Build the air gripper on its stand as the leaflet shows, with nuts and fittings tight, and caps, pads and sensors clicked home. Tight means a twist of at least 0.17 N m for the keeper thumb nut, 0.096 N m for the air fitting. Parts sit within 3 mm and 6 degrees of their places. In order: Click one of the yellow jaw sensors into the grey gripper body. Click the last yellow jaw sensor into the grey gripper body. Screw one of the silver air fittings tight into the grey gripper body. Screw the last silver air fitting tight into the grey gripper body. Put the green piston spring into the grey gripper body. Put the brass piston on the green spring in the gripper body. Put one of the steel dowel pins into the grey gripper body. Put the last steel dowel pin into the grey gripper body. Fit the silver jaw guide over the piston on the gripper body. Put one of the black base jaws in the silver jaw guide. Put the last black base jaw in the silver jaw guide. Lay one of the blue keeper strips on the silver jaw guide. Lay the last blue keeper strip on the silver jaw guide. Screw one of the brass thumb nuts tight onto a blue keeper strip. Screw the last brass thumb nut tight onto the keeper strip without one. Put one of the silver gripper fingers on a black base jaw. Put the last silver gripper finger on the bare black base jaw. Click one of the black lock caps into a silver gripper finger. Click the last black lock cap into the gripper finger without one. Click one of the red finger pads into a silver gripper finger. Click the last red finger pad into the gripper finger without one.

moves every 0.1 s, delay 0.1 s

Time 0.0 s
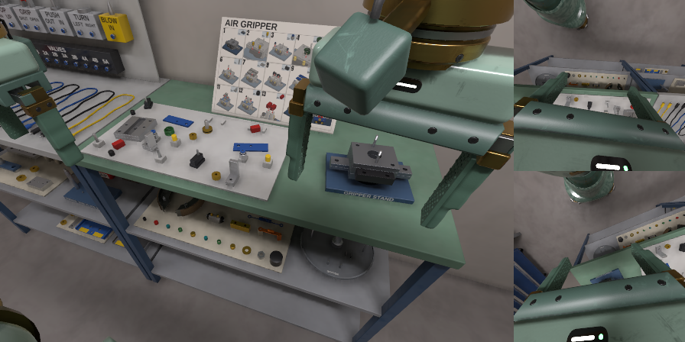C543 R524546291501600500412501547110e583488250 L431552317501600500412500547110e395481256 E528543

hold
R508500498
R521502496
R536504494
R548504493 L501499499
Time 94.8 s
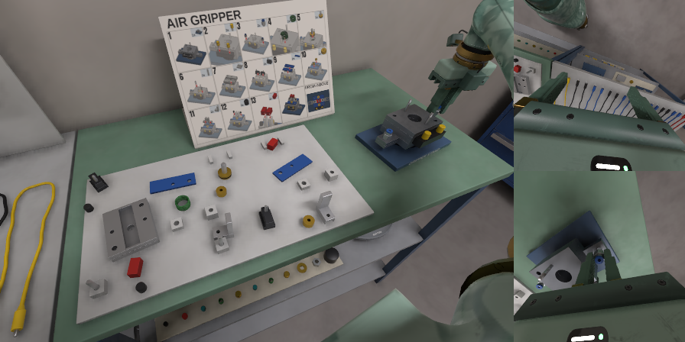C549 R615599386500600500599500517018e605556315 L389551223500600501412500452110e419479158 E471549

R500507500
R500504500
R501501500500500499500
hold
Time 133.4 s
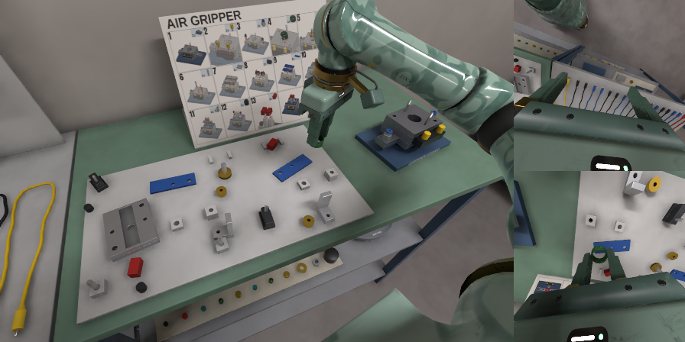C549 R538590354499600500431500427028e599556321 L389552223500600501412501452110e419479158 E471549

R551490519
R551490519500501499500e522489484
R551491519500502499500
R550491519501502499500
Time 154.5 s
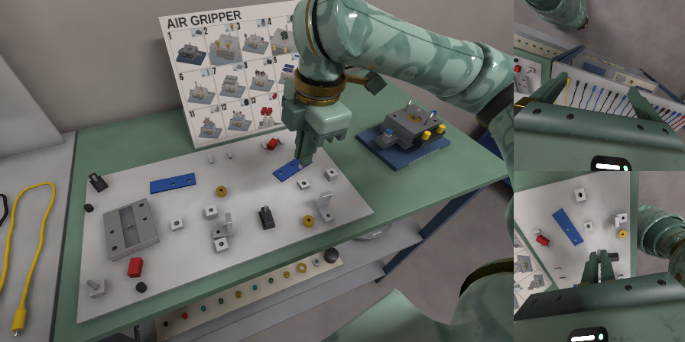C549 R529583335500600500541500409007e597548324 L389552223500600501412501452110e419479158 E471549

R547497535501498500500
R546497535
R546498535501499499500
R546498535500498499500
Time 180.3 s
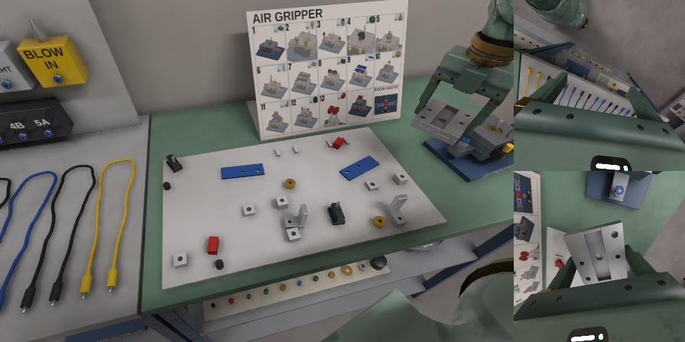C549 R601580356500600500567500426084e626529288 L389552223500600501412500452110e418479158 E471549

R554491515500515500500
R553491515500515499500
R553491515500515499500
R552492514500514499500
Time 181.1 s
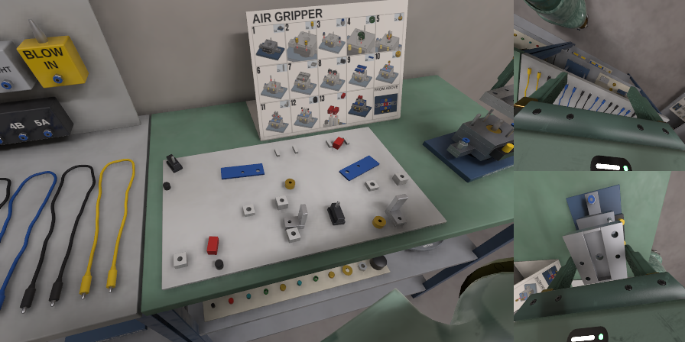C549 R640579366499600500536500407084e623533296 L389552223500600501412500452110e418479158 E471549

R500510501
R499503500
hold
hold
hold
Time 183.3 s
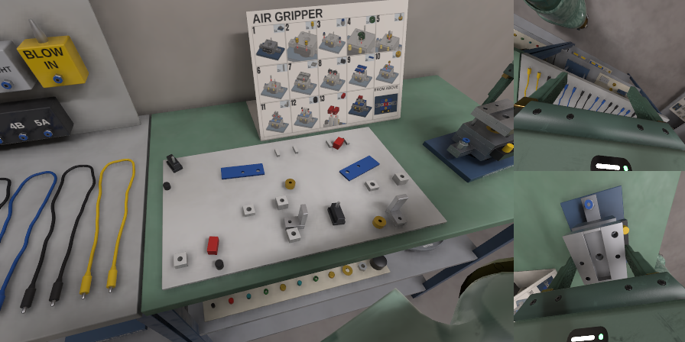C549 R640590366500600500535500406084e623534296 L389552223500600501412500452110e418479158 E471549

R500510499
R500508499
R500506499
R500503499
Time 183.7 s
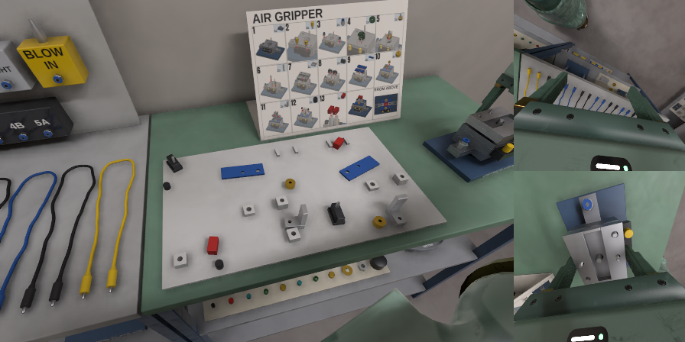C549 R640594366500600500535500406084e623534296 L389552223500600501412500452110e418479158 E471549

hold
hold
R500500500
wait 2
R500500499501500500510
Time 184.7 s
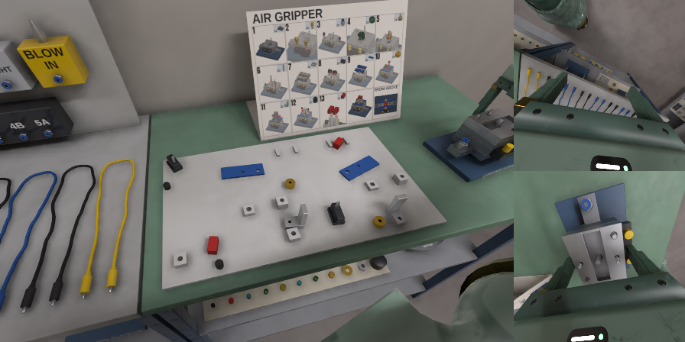C549 R640594366500600500535500406093e623534296 L389552223500600501412500452110e418479159 E471549

R499487500
R497476499500501501500
R485471498500503501500
R471473497500506500460
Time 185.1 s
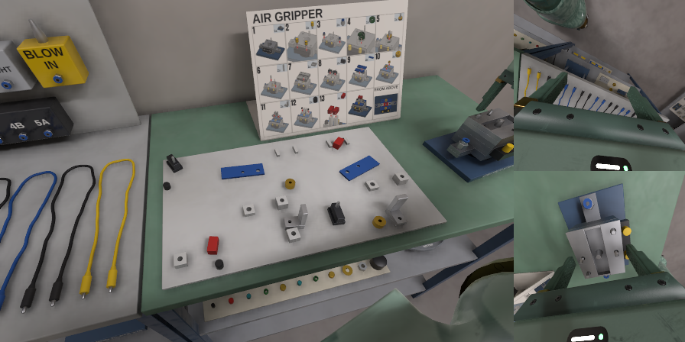C549 R639588366500600500534500406093e624533294 L389552223500600501412500452110e418479158 E471549

R457485497499508500460
R448497496499510500460e502499495
R444503496499511501472
R442504495499511501500
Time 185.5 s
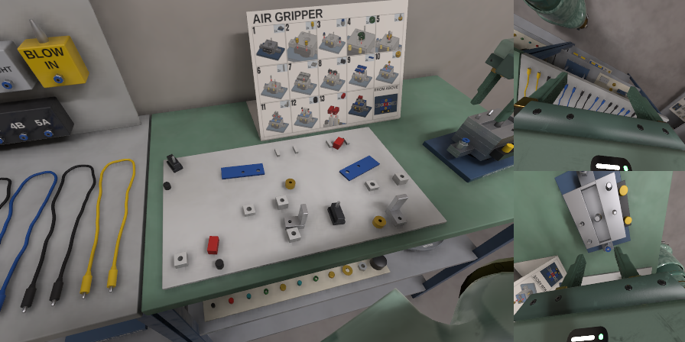C549 R620582365501600500522500402035e625531292 L389552223500600501412500452110e419479159 E471549

R442504495499511501500
R442504495499511501500
R441504496499511501500
R442504496500511501500
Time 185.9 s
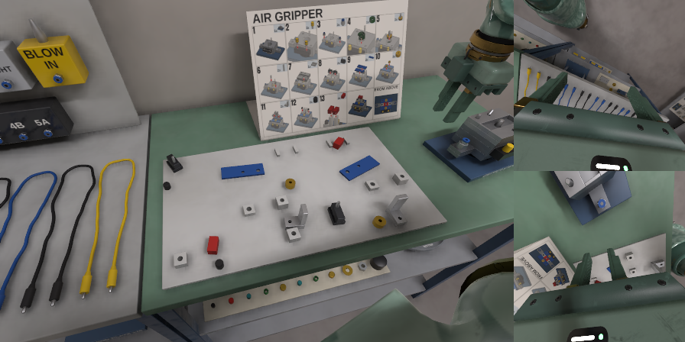C549 R592584363501600500504500400030e622533297 L389552223500600501412500452110e419479159 E471549

R442505495500511501500
R443504495499511501500
R443504496499511501500
R443503496499511500500
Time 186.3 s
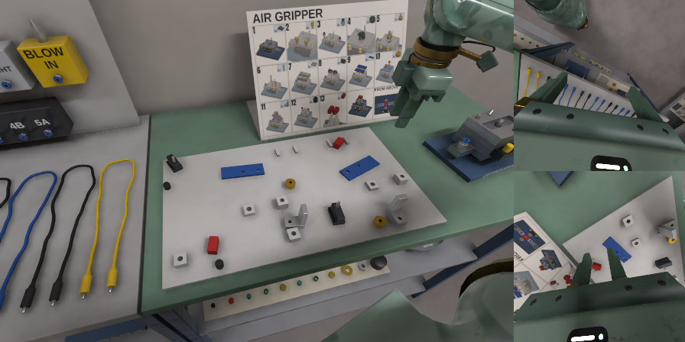C549 R571586361500600500489500401030e615542307 L389552223500600501412500452110e419479159 E471549

R443504495499510500500e472516529
R443504495500511500500
R443503496500511500500
R443503495500511501500
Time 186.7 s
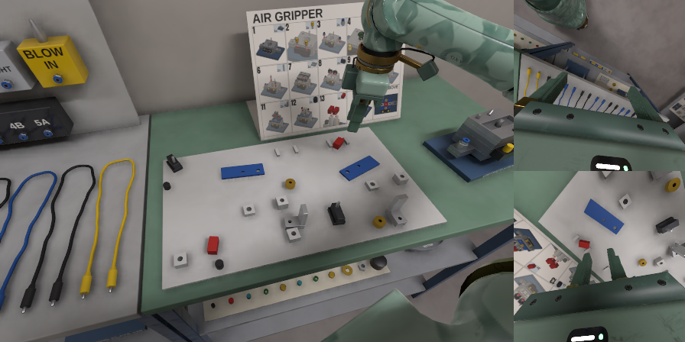C549 R543588359501600500471500404030e602548320 L389552223500600501412500452110e419479159 E471549

R443503495500511501500
R443503495500511501500
R444503496500511500500
R444503496500511500500
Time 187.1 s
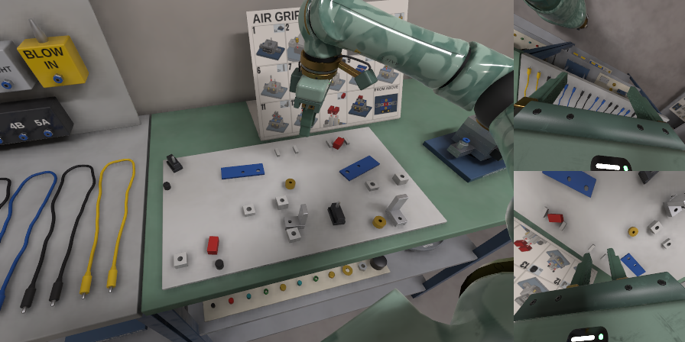C549 R519590358501600500456500410030e584550330 L389552223500600501412500452110e419479159 E471549

R444503496500511501500
R443504496500511501500e451504511
R444504496500511501500e449504508
R443503495500511501500e448501505
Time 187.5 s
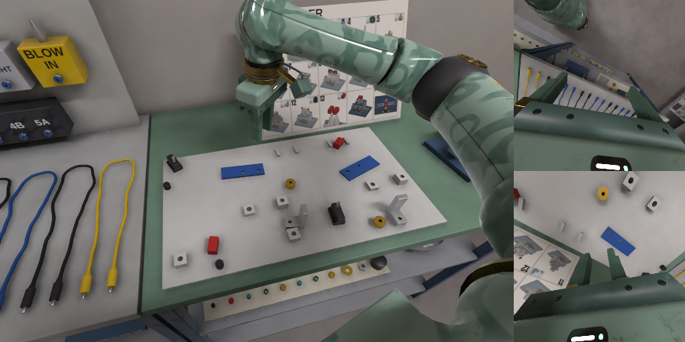C549 R497591356501600500444500417030e562550336 L389552223500600501412500452110e419479159 E471549

R444503496500511501500e448499501
R444503496500511501500e447500496
R444504496501510501500
R444505496501510501500
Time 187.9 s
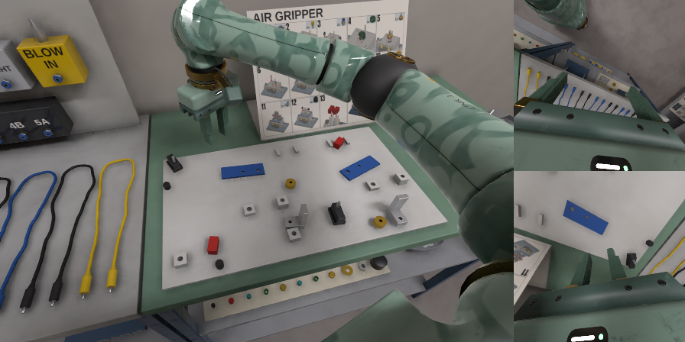C549 R473593354501600499431500428030e538549334 L389552223500600501412500452110e419479158 E471549

R449509496500510501500
R458514497500508501500
R475520499501505501500
R490522500
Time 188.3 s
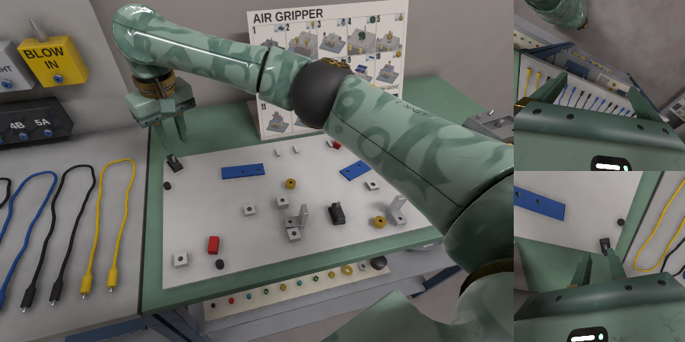C549 R453597353501600500422500437030e520550328 L389552223500600501412500452110e419479159 E471549

R499514501
R501505501
hold
hold
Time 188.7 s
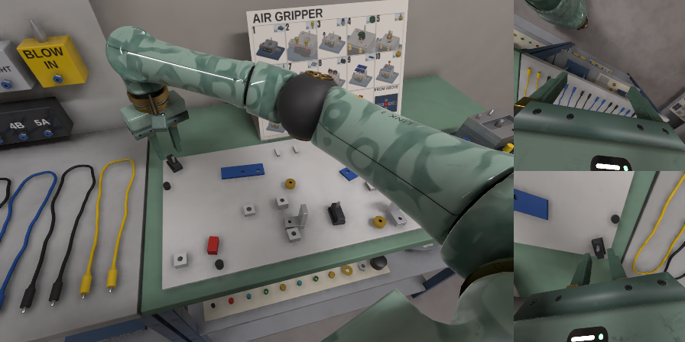C549 R452602353500600500422500438030e519552327 L389552223500600501412500452110e419479159 E471549

hold
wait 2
R500507500
R501515501
R501517501
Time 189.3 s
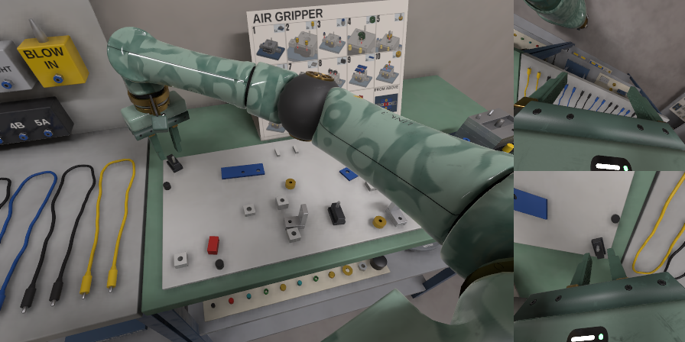C549 R452604353500600500422500437030e519554327 L389552223500600501412500452110e419479159 E471549

R500515501
R500508500
hold
hold
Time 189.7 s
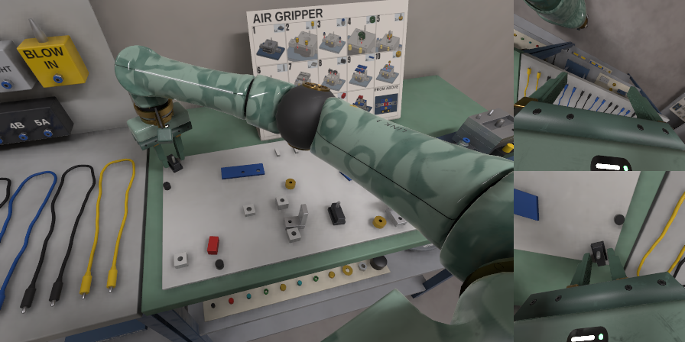C549 R452609353500600500422500438030e519556326 L389552223500600501412500452110e419479158 E471549

R500500499500500500470
hold
hold
hold
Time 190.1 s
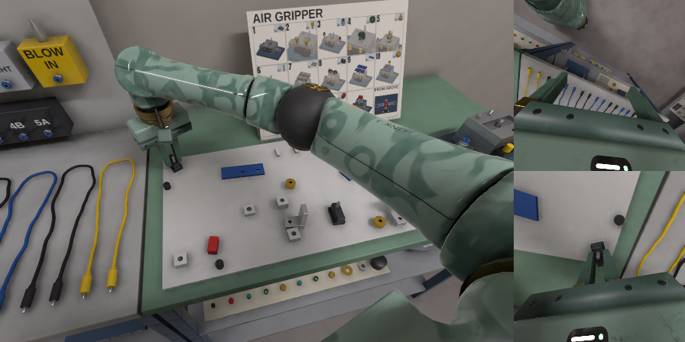C549 R452610353500600500422500438015e519556326 L389552223500600501412500452110e419479158 E471549

R501498500
R501492500
R500484500
R500481499
R501482499
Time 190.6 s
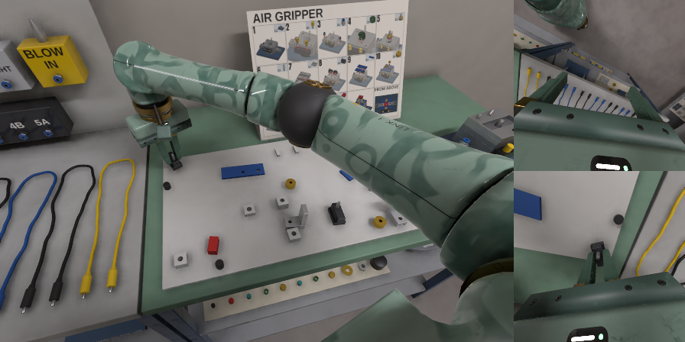C549 R452606353500600500422500438015e519553327 L389552223500600501412500452110e419479158 E471549

R501489500
R500495500
hold
hold
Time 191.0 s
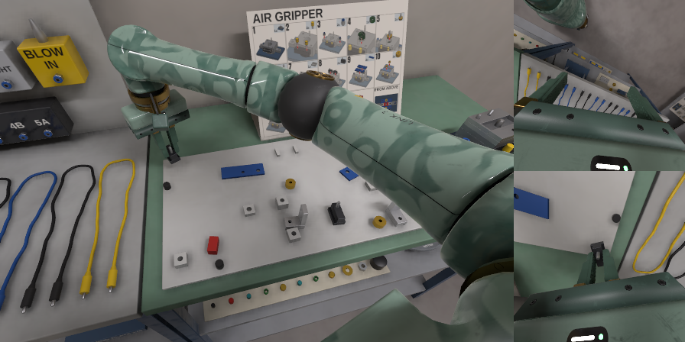C549 R452602353500600500422500438015e519552327 L389552223500600501412500452110e419479158 E471549

B500500499
B499496490
B498489473
B496483456
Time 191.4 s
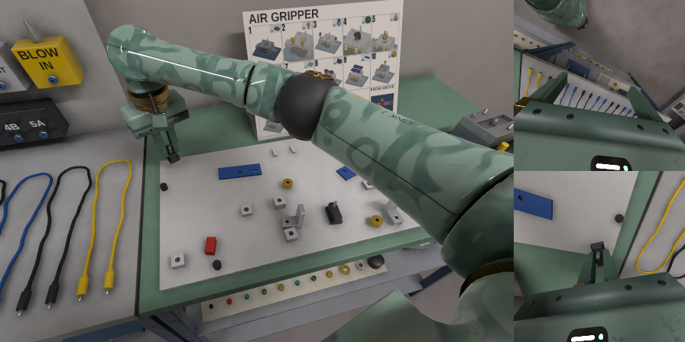C549 R452602353501600501422501438015e520552328 L389552223501600501412501452110e420479159 E471549

B495478444
B494476440
B494477442
B496481452
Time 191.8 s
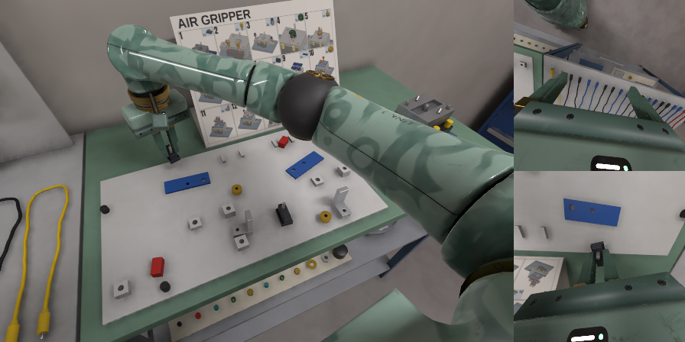C549 R452602353500600500422500438015e519552327 L389552223500600501412500452110e418479158 E471549

B498487468
B499494486
hold
hold
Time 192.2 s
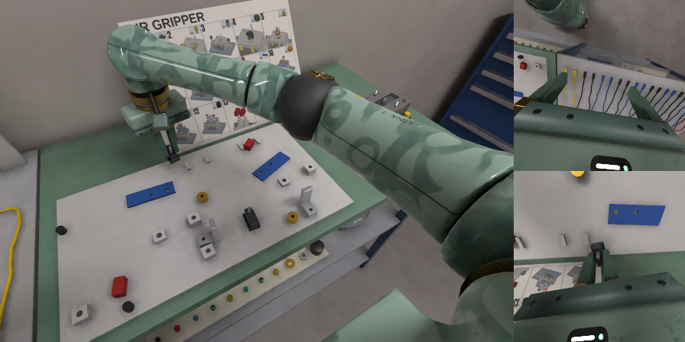C549 R452602353500600500422500438015e519552327 L389552223500600501412500452110e419479158 E471549

hold
hold
hold
hold
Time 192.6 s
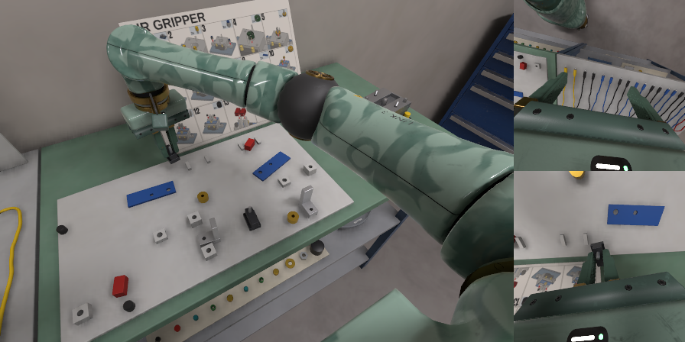C549 R452602353500600500422500438015e519552327 L389552223500600501412500452110e419479158 E471549

R510493502500497500500
R522488506500493500500
R536487510500489500500
R546488512500485500500
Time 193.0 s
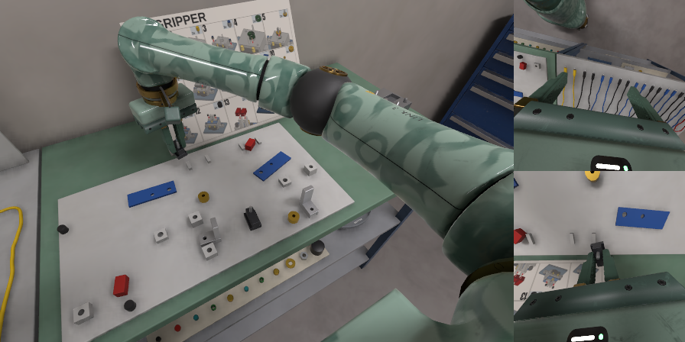C549 R460598356500600501428500431015e528551331 L389552223500600501412501452110e419479158 E471549

R551489514500483500500
R553489514500483499500
R554490514499483499500
R554490514499483499500
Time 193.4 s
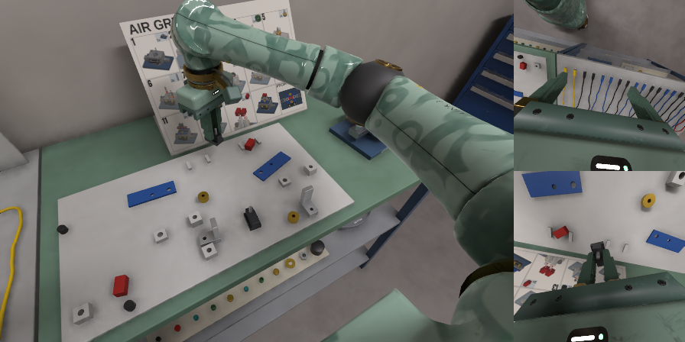C549 R482594362499600501447500415015e549552335 L389552223500600501412501452110e419479158 E471549

R553489514500483499500
R553489515500483499500
R553489515500483500500e539501496
R553490514500483500500e537502494
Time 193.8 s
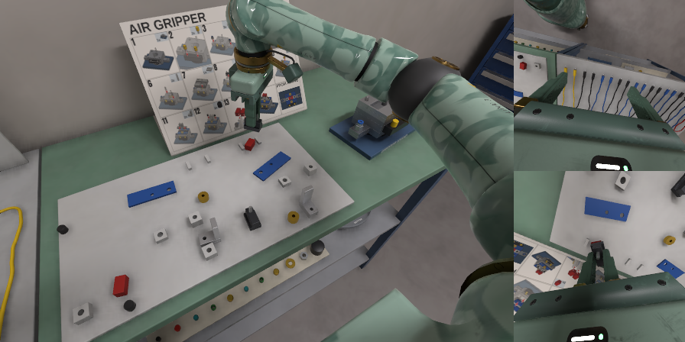C549 R504589368499600501470500405015e567551335 L389552223500600501412501452110e419479158 E471549

R553490514500483499500
R553489514500483499500
R552489514500483500500
R553489515501483500500
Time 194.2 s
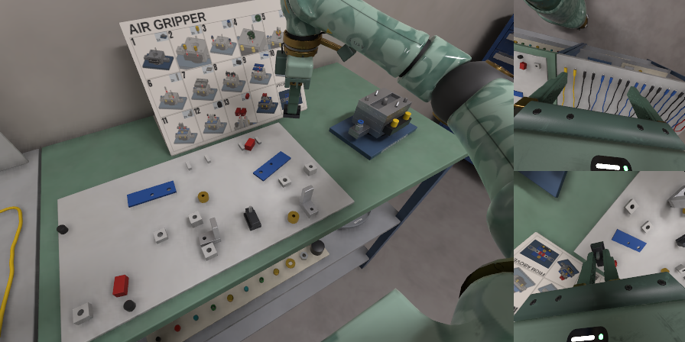C549 R527585374499600500495500400015e581550331 L389552223500600501412501452110e419479158 E471549

R553490514501484499500
R552490514500484499500
R552489514500483500500e518499491
R552489514501483500500e517497491
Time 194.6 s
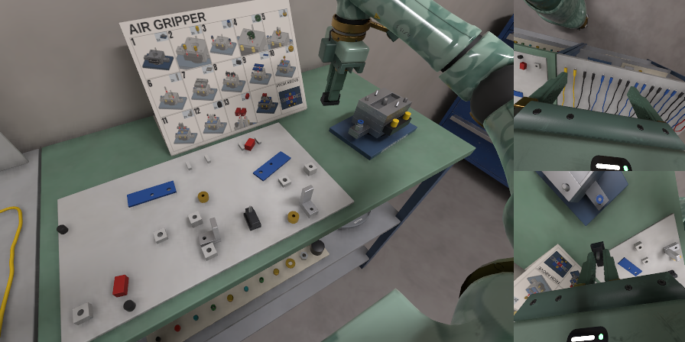C549 R549581381499600500520500402015e591549327 L389552223500600501412501452110e419479158 E471549

R552490514501484499500e516492492
R552489515501484499500
R551490515501483499500
R550491514501484499500e507492496
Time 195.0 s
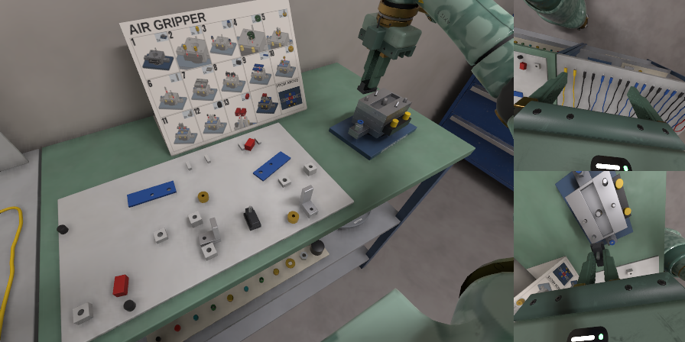C549 R572577387500600500543500410015e597547324 L389552223500600501412501452110e419479158 E471549

R544498512501486500500
R536506510501488500500
R520513506501493499500
R508516502
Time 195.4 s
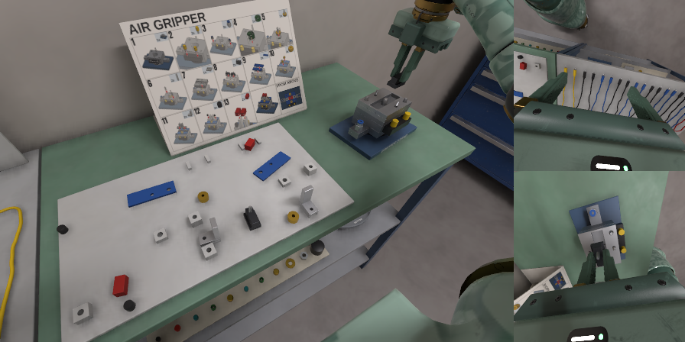C549 R586579391500600500558500418015e598546323 L389552223500600501412500452110e419479158 E471549

R501511500
hold
hold
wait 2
R500499500
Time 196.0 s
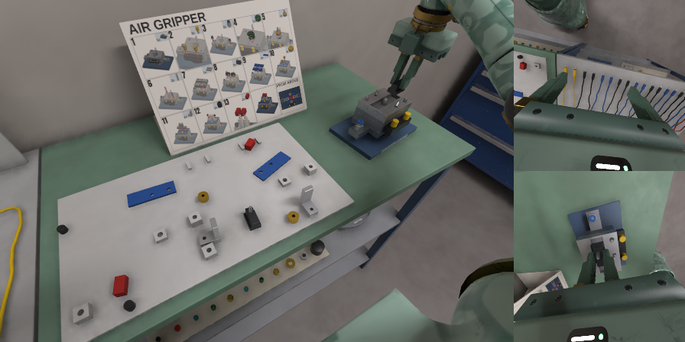C549 R587582391500600501558500418015e598548323 L389552223500600501412500452110e419479158 E471549

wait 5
R501499499
hold
hold
hold
R501504500
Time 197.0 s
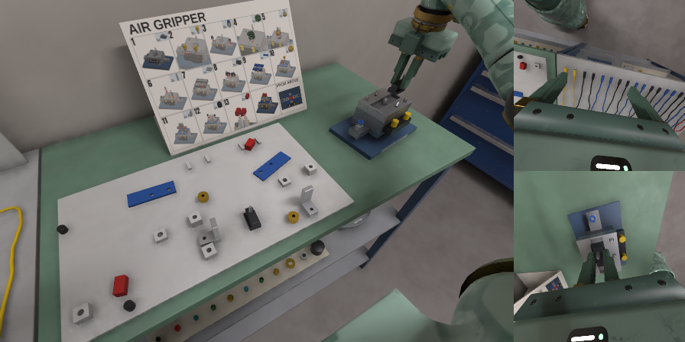C549 R587582391500600501558500418015e598548323 L389552223500600501412500452110e419479158 E471549

R501509501
R501510501
R501508500
R500506500
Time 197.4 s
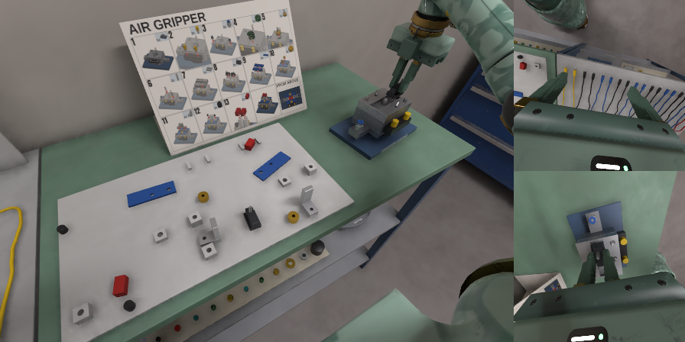C549 R587585391500600500558500418015e598550322 L389552223500600501412500452110e419479158 E471549

R500505500
hold
hold
hold
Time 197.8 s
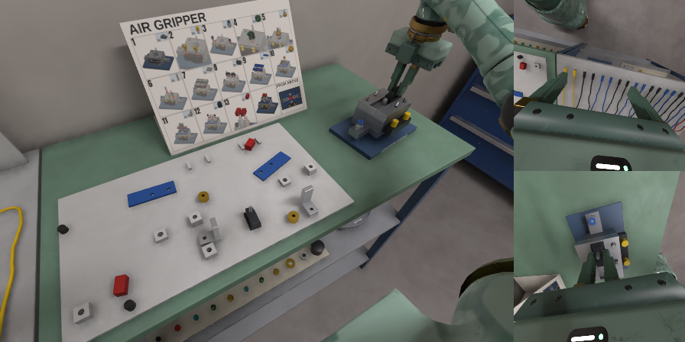C549 R588587392500600501558500418015e598550322 L389552223500600501412500452110e419479159 E471549

R500501499
R500500499
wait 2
R501500499
R501500500
hold
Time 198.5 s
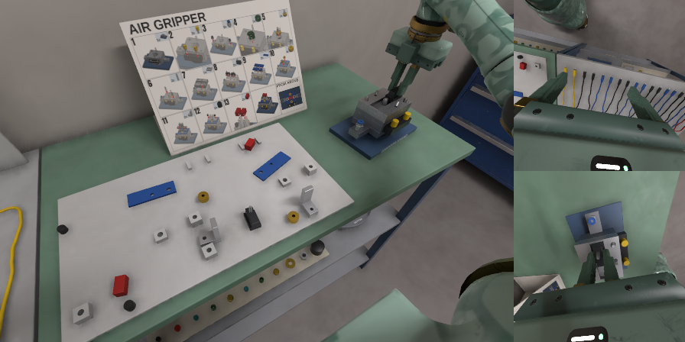C549 R588587391500600501558500418015e599550322 L389552223500600501412500452110e419479158 E471549

R500500501500499500500
hold
hold
R499500500
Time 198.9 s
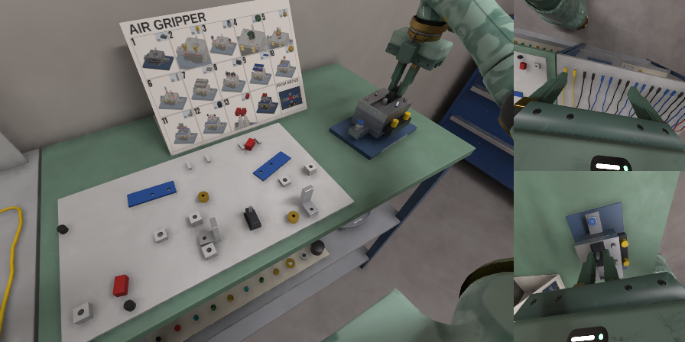C549 R588587392500600500559500419015e598550322 L389552223500600501412500452110e419479158 E471549

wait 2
R499500500
R499500499500501500500
hold
R500500498
R500500498500501500500
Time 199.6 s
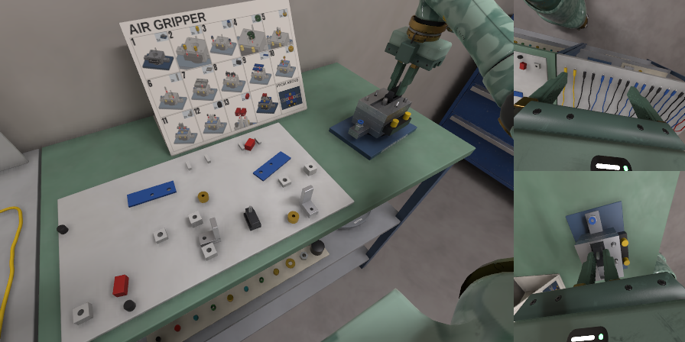C549 R587587391500600500558500418015e598550322 L389552223500600501412500452110e419479158 E471549

R501500499
R502500500
R502500500500501500500
R502501500
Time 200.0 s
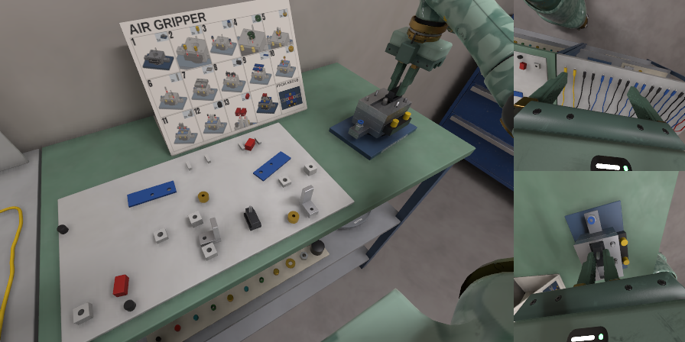C549 R588587391500600500557500418015e599550322 L389552223500600501412500452110e419479158 E471549

R502501501
R501501501
R500501501
R499501501
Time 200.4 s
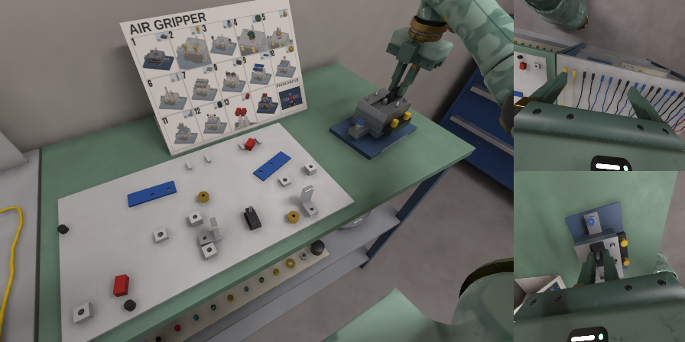C549 R588587392500600500556500417015e598550322 L389552223500600501412500452110e419479159 E471549

R499501501500499500500
hold
R498501501
R498501500501499501500
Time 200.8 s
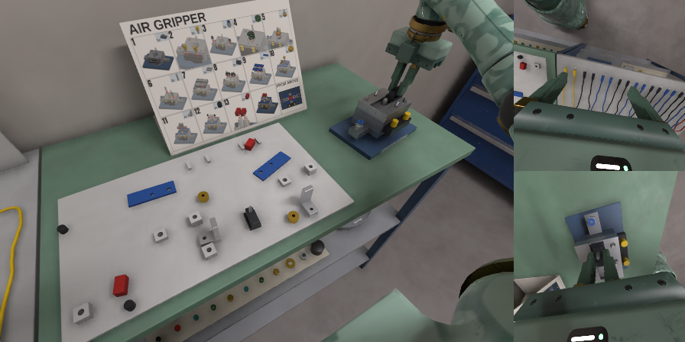C549 R588587392501600500557499418015e598550323 L389552223500600501412500452110e419479159 E471549

hold
R499501499500499500500
hold
R499501499500499500500
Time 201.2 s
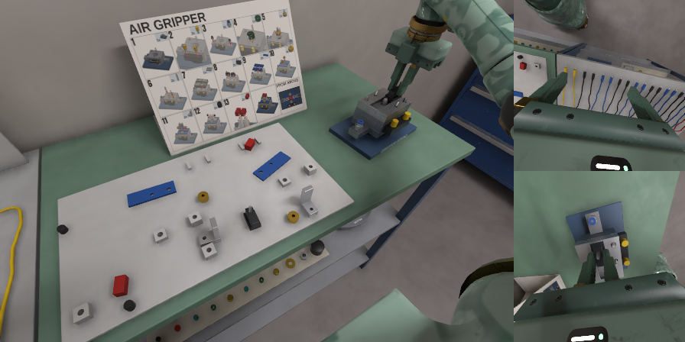C549 R587587392501600500558500418015e598550322 L389552223500600501412500452110e419479158 E471549

R500502499
R501502500500501501500
hold
hold
